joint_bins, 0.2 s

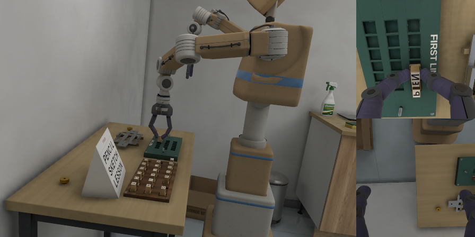R joints 119 28 -101 112 -83 25 83, 354 -207 307, 0 0 -100, 0 100 0, 126, tips 0 -74 146, 0 74 147. L joints 82 3 -111 66 -68 1 -20, 415 113 55, -1 0 -100, 100 8 -1, 9, tips 0 13 146, 0 -13 147. Torso joints 636. Base. Camera 170 1370 443, 13 -96 -23, -98 -16 11

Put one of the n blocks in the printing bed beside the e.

128 128 128 128 128 128 128 255 128 128 128 128 128 128 127 127 128 127 128 128 128 0 128 128 128 128 128 128 128 128 128 128
